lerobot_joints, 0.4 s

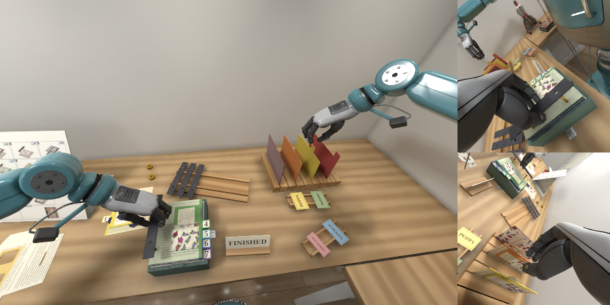R joints 99 67 -86 89 115 -67 -65, 527 -341 221, 20 -8 -98, 19 98 -4, 13, tips 15 33 124, 21 61 126, 4 61 126. L joints 70 64 -71 127 98 -59 -35, 356 159 133, 0 -3 -100, 0 100 -3, 21, tips 15 -28 124, 21 -64 125, 4 -63 125. Torso joints 291. Base. Head -7 44. Camera 156 -10 551, 72 -9 -69, -13 -99 0
{"right_j1.pos": 99.1, "right_j2.pos": 67.1, "right_j3.pos": -86.2, "right_j4.pos": 88.9, "right_j5.pos": 115.0, "right_j6.pos": -67.4, "right_j7.pos": -65.3, "right_grip.pos": 14, "right_thumb_x.pos": 15.0, "right_thumb_y.pos": 32.7, "right_thumb_z.pos": 124.1, "right_index_x.pos": 21.1, "right_index_y.pos": 60.6, "right_index_z.pos": 125.6, "right_middle_x.pos": 3.8, "right_middle_y.pos": 61.0, "right_middle_z.pos": 125.7, "left_j1.pos": 69.7, "left_j2.pos": 63.8, "left_j3.pos": -71.2, "left_j4.pos": 126.9, "left_j5.pos": 97.5, "left_j6.pos": -58.7, "left_j7.pos": -35.1, "left_grip.pos": 22, "left_thumb_x.pos": 15.0, "left_thumb_y.pos": -27.9, "left_thumb_z.pos": 124.1, "left_index_x.pos": 21.0, "left_index_y.pos": -63.8, "left_index_z.pos": 125.0, "left_middle_x.pos": 3.6, "left_middle_y.pos": -63.4, "left_middle_z.pos": 124.8, "t1.pos": 291.2, "forward.pos": 0.0, "left.pos": 0.0, "turn_left.pos": 0.0, "pan.pos": -7.2, "tilt.pos": 43.7}

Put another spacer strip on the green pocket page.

{"right_j1.pos": 93.6, "right_j2.pos": 68.9, "right_j3.pos": -83.8, "right_j4.pos": 85.1, "right_j5.pos": 119.6, "right_j6.pos": -66.7, "right_j7.pos": -87.2, "right_grip.pos": 14, "right_thumb_x.pos": 15.1, "right_thumb_y.pos": 32.6, "right_thumb_z.pos": 124.1, "right_index_x.pos": 21.1, "right_index_y.pos": 61.4, "right_index_z.pos": 125.5, "right_middle_x.pos": 3.8, "right_middle_y.pos": 61.5, "right_middle_z.pos": 125.1, "left_j1.pos": 69.8, "left_j2.pos": 63.9, "left_j3.pos": -71.2, "left_j4.pos": 127.0, "left_j5.pos": 97.6, "left_j6.pos": -58.7, "left_j7.pos": -35.0, "left_grip.pos": 6, "left_thumb_x.pos": 15.2, "left_thumb_y.pos": -32.8, "left_thumb_z.pos": 123.1, "left_index_x.pos": 20.6, "left_index_y.pos": -61.7, "left_index_z.pos": 124.4, "left_middle_x.pos": 3.9, "left_middle_y.pos": -62.2, "left_middle_z.pos": 124.3, "t1.pos": 291.1, "forward.pos": 0.1, "left.pos": 0.0, "turn_left.pos": 0.0, "pan.pos": -7.2, "tilt.pos": 43.7}
